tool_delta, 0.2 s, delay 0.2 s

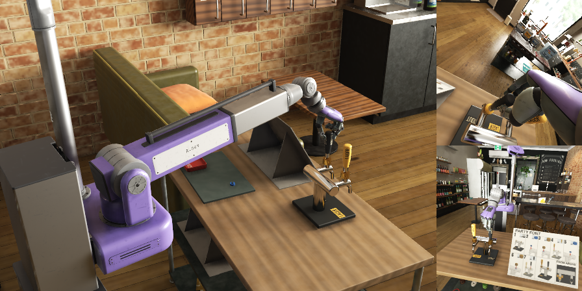R 364 828 1649, -1 100 -1, 97 1 24, 19, tips 17 31 121, 23 66 122, 6 63 122, -8 28 67, -17 31 57. Base. Camera 1886, -2 46 89, 100 4 0

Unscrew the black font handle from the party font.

R500501498499501401485t499517493i499492498m500491497r500500497l500500500 B500500500
